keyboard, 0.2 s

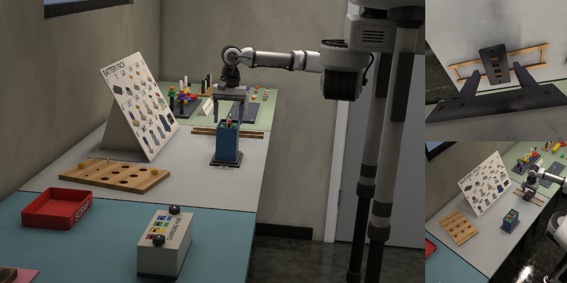R 74 495 1995, 0 100 0, -99 0 11, 72. Base. Camera 548, 1 28 96, 100 -4 0

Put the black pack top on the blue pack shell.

> d1 f15 w1
